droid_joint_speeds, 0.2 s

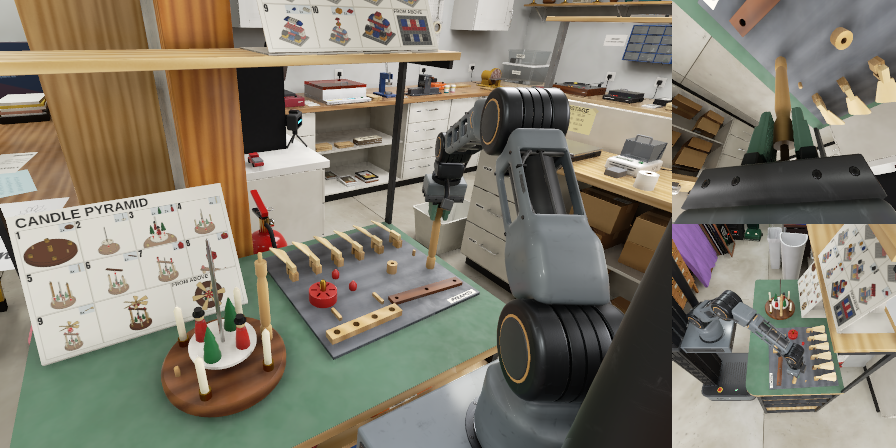R joints 29 43 76 0 51 -2, 572 -281 179, 15 -8 -99, 46 89 0, 21. Torso joints 586. Base. Camera -103 389 622, 78 -42 -47, -47 -88 2

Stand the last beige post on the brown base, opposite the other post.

[0.00, -0.01, 0.00, 0.00, 0.01, 0.00, 0.86, 0.000, 0.000, 0.000, 0.00]
